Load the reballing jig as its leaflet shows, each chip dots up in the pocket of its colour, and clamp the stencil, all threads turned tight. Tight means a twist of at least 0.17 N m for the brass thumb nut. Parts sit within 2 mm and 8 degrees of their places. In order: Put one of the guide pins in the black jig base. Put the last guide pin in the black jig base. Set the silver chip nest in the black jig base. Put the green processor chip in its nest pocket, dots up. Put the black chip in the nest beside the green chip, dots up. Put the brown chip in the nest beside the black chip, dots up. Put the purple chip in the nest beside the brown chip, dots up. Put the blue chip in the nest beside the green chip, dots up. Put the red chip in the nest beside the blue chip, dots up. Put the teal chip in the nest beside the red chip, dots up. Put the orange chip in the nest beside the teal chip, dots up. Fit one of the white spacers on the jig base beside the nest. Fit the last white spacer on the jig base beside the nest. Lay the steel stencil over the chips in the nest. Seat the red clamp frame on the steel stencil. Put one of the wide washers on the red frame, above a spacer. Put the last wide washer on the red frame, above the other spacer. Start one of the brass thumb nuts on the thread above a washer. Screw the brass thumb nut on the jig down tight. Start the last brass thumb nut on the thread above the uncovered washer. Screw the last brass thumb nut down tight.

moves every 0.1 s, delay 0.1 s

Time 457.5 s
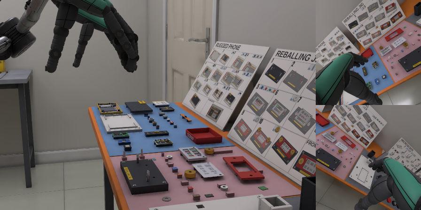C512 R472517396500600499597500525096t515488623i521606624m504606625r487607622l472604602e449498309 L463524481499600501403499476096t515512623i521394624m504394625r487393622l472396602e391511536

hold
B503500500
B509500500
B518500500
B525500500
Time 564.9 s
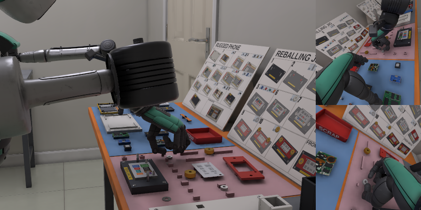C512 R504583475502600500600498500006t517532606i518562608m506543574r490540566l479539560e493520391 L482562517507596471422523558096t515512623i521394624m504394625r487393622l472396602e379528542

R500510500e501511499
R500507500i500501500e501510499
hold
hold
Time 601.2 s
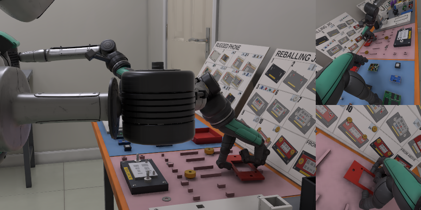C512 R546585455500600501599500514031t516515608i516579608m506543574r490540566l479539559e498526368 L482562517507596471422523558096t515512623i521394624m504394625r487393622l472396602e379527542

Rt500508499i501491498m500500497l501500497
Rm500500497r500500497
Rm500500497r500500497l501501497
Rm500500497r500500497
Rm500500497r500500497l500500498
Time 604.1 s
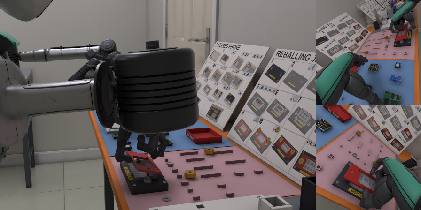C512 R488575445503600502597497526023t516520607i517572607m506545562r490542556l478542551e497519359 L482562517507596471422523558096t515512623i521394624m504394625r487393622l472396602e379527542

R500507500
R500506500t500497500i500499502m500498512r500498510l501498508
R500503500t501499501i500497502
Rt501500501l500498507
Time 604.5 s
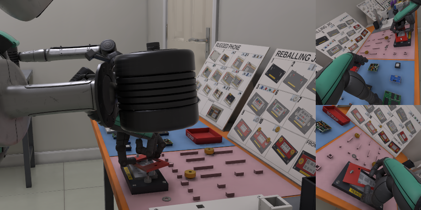C512 R489577445510599504596489525014t517526605i517567606m506543568r490541561l479540555e498520360 L482562517507596471422523558096t515512623i521394624m504394625r487393622l472396602e379527542

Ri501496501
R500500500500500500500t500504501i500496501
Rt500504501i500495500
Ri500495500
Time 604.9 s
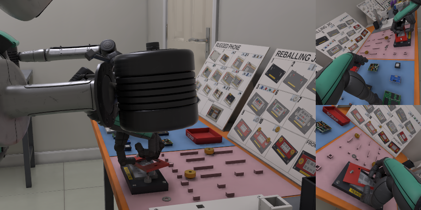C512 R488577445510599504596489525011t517527606i518563608m506543574r490540566l478539559e498520360 L482562517507596471422523558096t515512623i521394624m504394625r487393622l472396602e379527542

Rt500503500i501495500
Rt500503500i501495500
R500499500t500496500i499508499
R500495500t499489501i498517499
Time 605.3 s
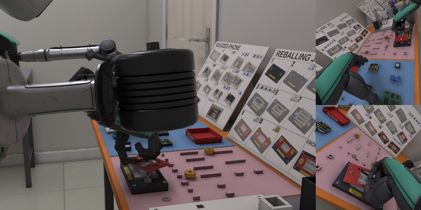C512 R488577445510599504596489525003t517532606i519557608m506543574r490540566l478539559e498520360 L482562517507596471422523558096t515512623i521394624m504394625r487393622l472396602e379527542

R500491500t497482500i497520499
R500490499t497486504i497517505
R500491499t499490505
R501495500498498499500t500495504i499504504
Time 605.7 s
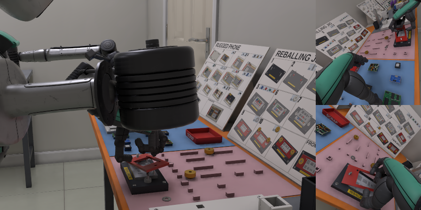C512 R489574445510599504596489525028t515517607i516577608m506543574r490540566l478539559e497519359 L482562517507596471422523558096t515512623i521394624m504394625r487393622l472396602e379527542

R501499501496496498500
R501500501496496498500
R501500501496496498500
R501500501496495497500
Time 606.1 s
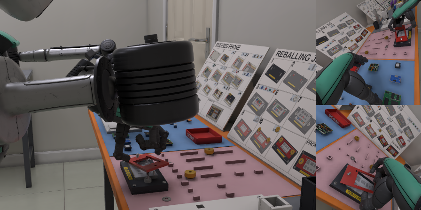C512 R489573445512599501595488530036t515512611i515582612m506543574r490540566l478539559e497517360 L482562517507596471422523558096t515512623i521394624m504394625r487393622l472396602e379527542

R502500501496495497500
R502500501496496498500
R501500500496496498500
R501500500496496498500
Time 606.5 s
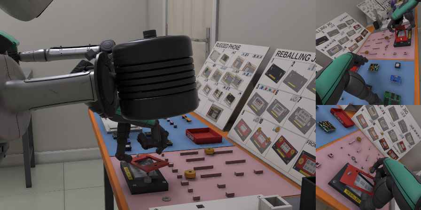C512 R490573445516599496592487537035t515512611i515582612m506543574r490540566l478539559e497516361 L482562517507596471422523558096t515512623i521394624m504394625r487393622l472396602e379527542

R501500501497496498500
hold
hold
R500505499500500499500e499498503
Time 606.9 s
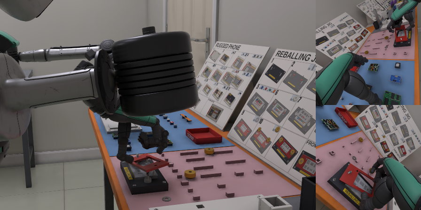C512 R491573445519598492590486542035t515512611i515582612m506543574r490540566l478539559e497515362 L482562517507596471422523558096t515512623i521394624m504394625r487393622l472396602e379527542

R500510499500500498500
R501511499
R502509499
hold
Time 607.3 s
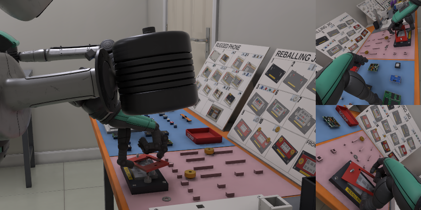C512 R491577445521598492589485542035t515512611i515582612m506543574r490540566l478539559e497516363 L482562517507596471422523558096t515512623i521394624m504394625r487393622l472396602e379527542

R500501499
hold
hold
Rt500503497i501497496
Rt501505495i501495495
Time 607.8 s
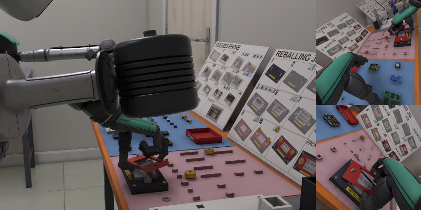C512 R491578445520598492589485542035t515512611i515581612m506543574r490540566l478539559e497516362 L482562517507596471422523558096t515512623i521394624m504394625r487393622l472396602e379527542

R500500500
Rt500500501i500499500
Rt499502503i500495501m500500498r500500498l501500499
Rt500507502i501491500m500500497r500500497l501500497
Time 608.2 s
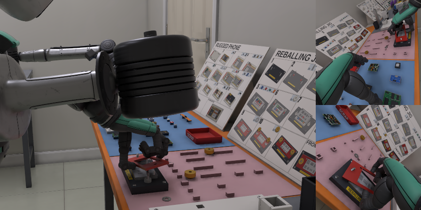C512 R491578445521598492589485542032t516515608i516579609m506543574r490540566l478539559e497517362 L482562517507596471422523558096t515512623i521394624m504394625r487393622l472396602e379527542

Rt500510499i501490498m500500497
Rt501510498m500500497r500500497
Rm500500497r500500497l501500497
Rm500500497
Rm500500497r500500497
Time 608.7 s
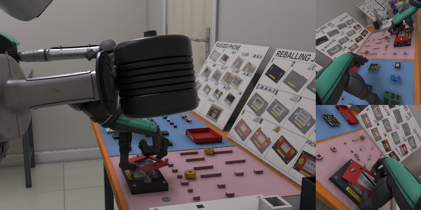C512 R491578445521598492589485542030t515516610i516577609m506543570r490540562l479539556e497517363 L482562517507596471422523558096t515512623i521394624m504394625r487393622l472396602e379527542

Rm500500497r500500497l500500498
R500499499499502504500
R499498499499504508500m500500497r500501498l500501498
R498498498500507510500
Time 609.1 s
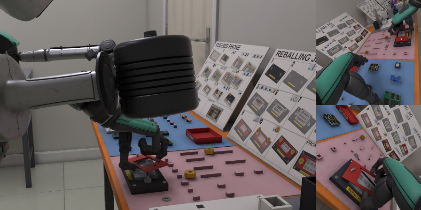C512 R491578445518598492590487541030t515516610i516577609m506543566r490540559l479539553e497517362 L482562517507596471422523558096t515512623i521394624m504394625r487393622l472396602e379527542

R497498498502509511500
R496498498503510509500m500501498r499501499l500501499
R497498498503509506500
R498498499
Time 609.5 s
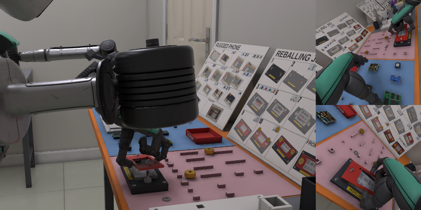C512 R489577444503600492595500530030t516516610i516577609m506544564r490541558l479540552e498519361 L482562517507596471422523558096t515512623i521394624m504394625r487393622l472396602e379527542

Rm500501499r500501499l500501499
R500500500500501500500
R500500500
Rr500502499
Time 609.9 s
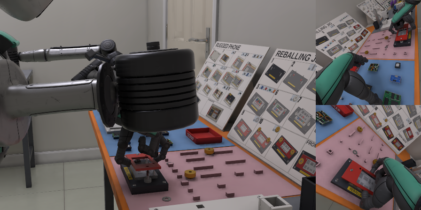C512 R489577444500600494597501525031t516516610i516577609m506545562r490542556l478541551e498520361 L482562517507596471422523558096t515512623i521394624m504394625r487393622l472396602e379527542

hold
R499500499502499500500
R500502499504499501500
R500504499
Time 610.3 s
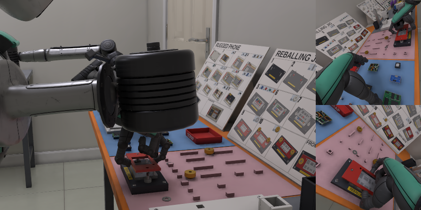C512 R489577444500600495597501525031t516516610i516577609m506545562r490543556l478542551e498520361 L482562517507595471422523558096t515512623i521394624m504394625r487393622l472396602e379527542

R500505500502500501500
R500505500502500500500
R500505500e500499499
R499505500
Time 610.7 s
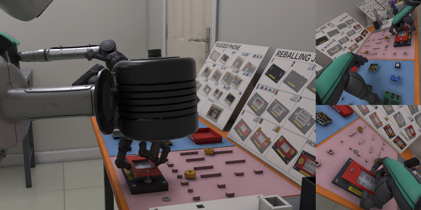C512 R489579444499600499597501526031t516516610i516577609m506545562r490543556l478542551e498522358 L482562517507596471422523558096t515512623i521394624m504394625r487393622l472396602e379527542

R500504500
hold
hold
Rt500507499i501494499
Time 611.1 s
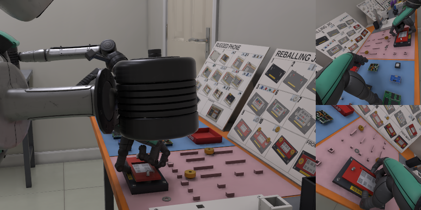C512 R489581444499600499597501526031t516516610i516578609m506545562r490543556l478542550e498522359 L482562517507596471422523558096t515512623i521394624m504394625r487393622l472396602e379527542

Rt500502500i500498500
R500498500t500500501i500500501
R500488501500503500500t499499502i500501503
R502478504500506500500
R509479515501511499500t499500502
R517486526501516498500
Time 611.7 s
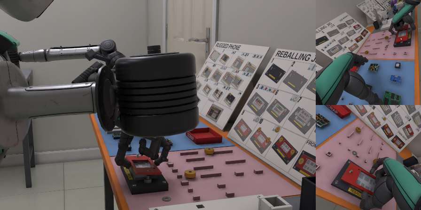C512 R490575446499600499598501520033t515514612i516579612m506545562r490543556l478542550e498520363 L482562517507596471422523558096t515512623i521394624m504394625r487393622l472396602e379527542

R522494531500518498500t501499500i500502501m500499505r500498504l500499503
R523500533500518499500m500498507r500499503e495499541
R522505532501518498500t500498499i499502500m500499508r500498507l501498506
R520509529501518498500m500500507r500499504l500499503
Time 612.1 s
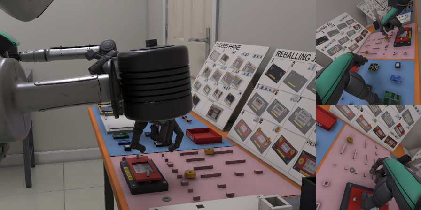C512 R498573457501600499600499496034t515513612i516580613m506544566r490542558l478541553e497519376 L482562517506596471422523558096t515512623i521394624m504394625r487393622l472396602e379527542

R513517519501515498500i500501500m500500505
R506521509500511498500i500501500r500500502l500500502
R502514502
Rm500500501r500500502
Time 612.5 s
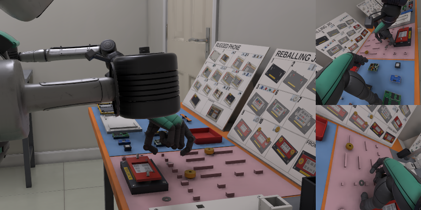C512 R504580466503600499597497474036t515512612i515581613m506543573r490541563l478540556e494524388 L482562517506596471422523558096t515512623i521394624m504394625r487393622l472396602e379527542

R500500499501500499500r500500502l500500502
hold
Rr500499501
Rr500499501l501500501
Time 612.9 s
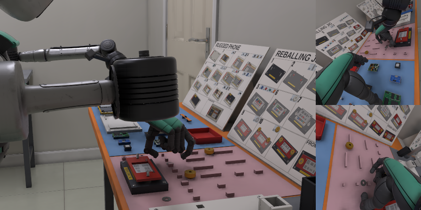C512 R504581466504600500596496473036t515512612i515582613m506543574r490541565l478539559e494524388 L482562517507596471422523558096t515512623i521394624m504394625r487393622l472396602e379527542

hold
R499500500t501506495i501495495
R500501500t502511495i502489495
R500502500t502511496i502489496
Rt502509499i501491499
R500501500t501508499
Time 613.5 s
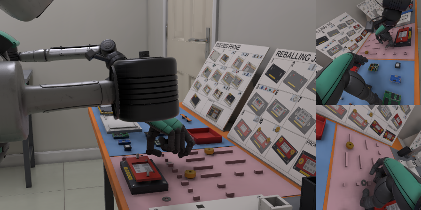C512 R504581466504600500596496473022t516521607i517572608m506543574r490540566l479539560e494525389 L482562517507596471422523558096t515512623i521394624m504394625r487393622l472396602e379527542

R500501500i501495500
R500502500t500498499i501496498m500500499r500500499l500500499
Ri500498500m499500500r499500500l500499500
R500501500t500500501i500499500m499500500
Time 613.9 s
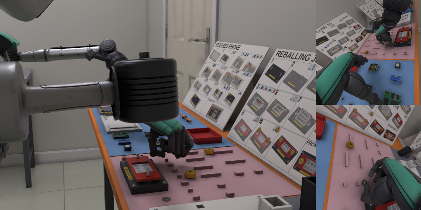C512 R504582466504600500596496473012t517528606i518566608m506543574r490540566l479539560e494525389 L482562517507596471422523558096t515512623i521394624m504394625r487393622l472396602e379527542

R500501500t500503500m500500501r500500501
R499502500t500504500
Rt501506497i501493497m501500499r500501499l500501499
R500503500t500501500i500499500m500501500r500501500l500501500
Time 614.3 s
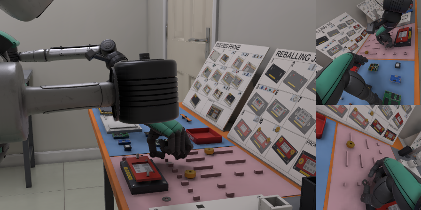C512 R504583466504600500596496473011t517528606i518565608m506543574r490540566l479539560e494525389 L482562517507596471422523558096t515512623i521394624m504394625r487393622l472396602e379527542

R500506500
R500508499m500500501
R500509499i499502501e500501500
R500507500r500499500
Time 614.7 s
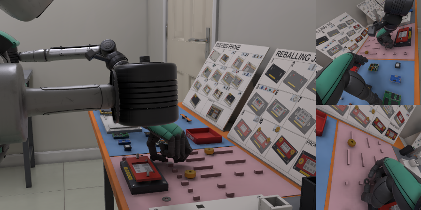C512 R504585466504600500596496473010t517529606i518564608m506544574r490541566l478540560e494527389 L482562517507596471422523558096t515512623i521394624m504394625r487393622l472396602e379527542

R500504500i500501500
hold
Rt501499501
hold
Rt501504501i501496500
hold
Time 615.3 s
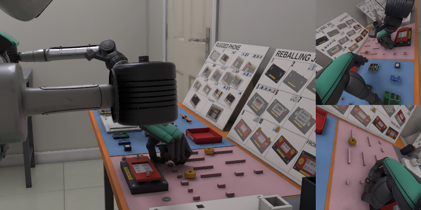C512 R504586466504600500596496473010t517530605i518565607m506543575r490540566l478540560e494526389 L482562517507596471422523558096t515512623i521394624m504394625r487393622l472396602e379527542

Ri500496500
Ri500496501
Ri500496501
Ri500495501
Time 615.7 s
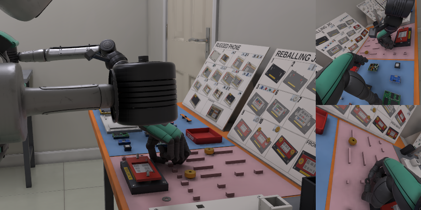C512 R504586466504600500596496473005t517532606i518560608m506543575r490540566l478540560e494526389 L482562517507596471422523558096t515512623i521394624m504394625r487393622l472396602e379527542

Rt501501500i500499499m500500499
Rt501504498i501497498m500500497r500501498l501500498
Rt501507496i501494496r500500497
Rm500500497l501500497
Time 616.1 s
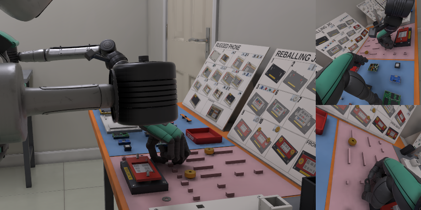C512 R504586466504600500596496473005t517532606i518560608m506543574r490540566l479540559e494526389 L482562517507596471422523558096t515512623i521394624m504394625r487393622l472396602e379527542

Rt501507497i501491496m500500497r500500497
Rm500500497r500500497l500500498
Rm500500497r500500497l500500498
hold
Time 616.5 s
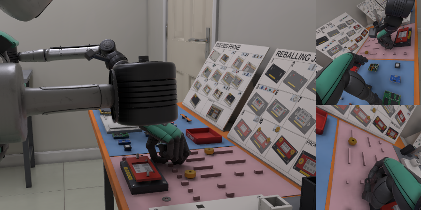C512 R504586466504600500596496473005t517532606i518560608m507544570r490540562l479540556e494526389 L482562517507596471422523558096t515512623i521394624m504394625r487393622l472396602e379527542

Rm500500497r500500497l500501498
R502499499t501506498i502492497m500500497l500501498
R502490499i501493497m500500497r500501497l500501498
R499479493t500505497i501494497m500500497l500501498
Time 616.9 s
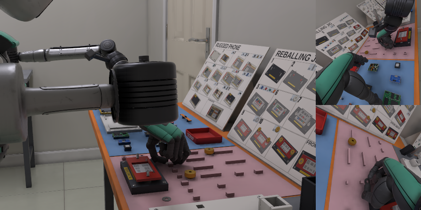C512 R504585466504600500596497473005t518532607i518560608m507544565r490540558l478541553e494526389 L482562517506596471422523558096t515512623i521394624m504394625r487393622l472396602e379527542

R493472482t500503498i500496498m500501498e504477484
R489473470t500502498i501497498m500501500r499502500e504464475
R486479460i501496498m500501502l500500501e503465469
R484484455t500503498m500500502e502469463
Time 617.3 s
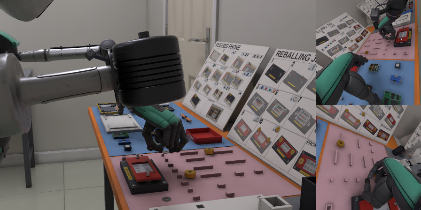C512 R501575457504600500596496473005t518532607i518560608m507544564r490541557l478541552e495517382 L482562517507595471422523558096t515512623i521394624m504394625r487393622l472396602e379527542

R483487453500501501500e498466461
R483492453i501495498l501500500e495469463
R484497457499501501500m500500499e495479467
R489505468r500500499e495485477
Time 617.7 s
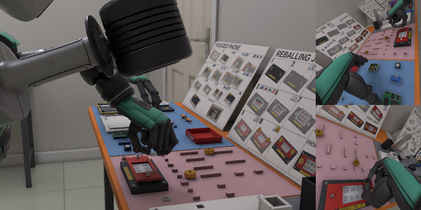C512 R494571437504600501596496473005t518532606i518560608m507544565r490542558l478541553e494504366 L482562517507595471422523558096t515512623i521394624m504394625r487393622l472396602e379527542

R495513484e496491494
R499514495e499499503
R500508500t499502499i500496498
Rt499501499i500497498m500500502r500500501l500499501
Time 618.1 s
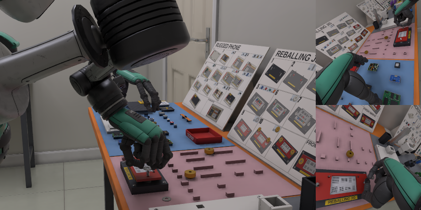C512 R492575431503600500596497472005t518532606i519560609m507544565r490542557l478541552e493500361 L482562517506596471422523558096t515512623i521394624m504394625r487393622l472396602e379527542

Rr500500502
Rm500500503l501499502
Rr500499502
R500502499500500501500
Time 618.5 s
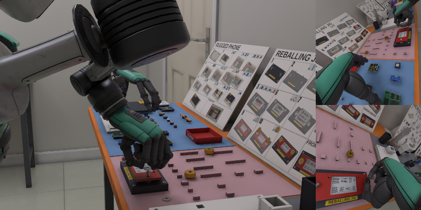C512 R492575431503600500596497472005t517532607i518560608m507544567r490542560l479540554e493500362 L482562517507596471422523558096t515512623i521394624m504394625r487393622l472396602e379527542

R500504499
R500506499
R500507500
R499508500
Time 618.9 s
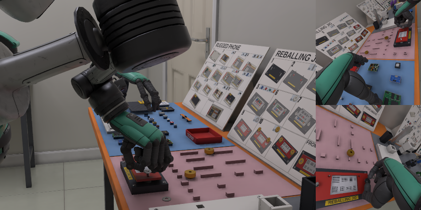C512 R492577431502600500596498472005t517532607i518560608m507544568r490541560l479540555e493501361 L482562517507596471422523558096t515512623i521394624m504394625r487393622l472396602e379527542

R499507500
hold
hold
hold
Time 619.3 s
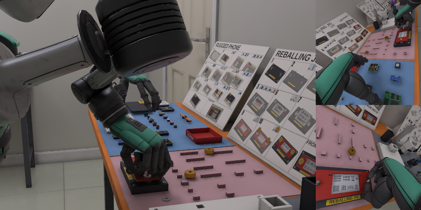C512 R492579431502600500596498472005t517532606i518560608m507544568r490541560l479540555e494502362 L482562517507596471422523558096t515512623i521394624m504394625r487393622l472396602e379527542

Ri500498499
Rt501500500i500499500
Rt500499500i500501500
Rt500498500i500502500
Rt500497500i500503500
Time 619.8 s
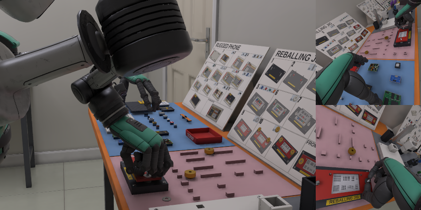C512 R492579431502600500596498472006t517532606i518561608m507544568r490541560l479540555e494502362 L482562517507596471422523558096t515512623i521394624m504394625r487393622l472396602e379527542

Rt500496500i500504500
Rt499495501i499505500
hold
Rt499497500
